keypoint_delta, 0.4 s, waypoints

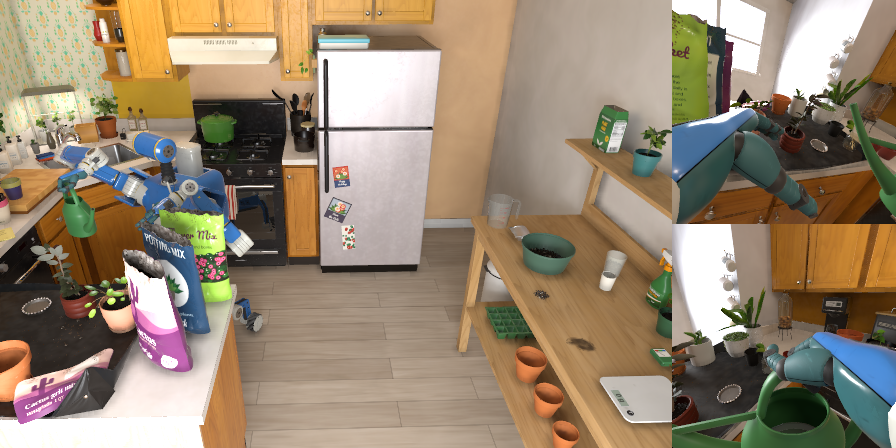R -1101 842 1753, 13 71 -69, -91 -19 -36, 0, tips 55 68 100, 20 43 79, 5 42 51. L -786 914 1698, -84 53 -10, -8 6 100, 96, tips 15 12 123, 21 -106 124, 4 -106 125. Base. Camera 1150, 0 48 88, 100 0 0

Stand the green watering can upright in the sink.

R501498500500502501500502501t486511496i501498490m501502499 L501500500500500499500500499 B500499499
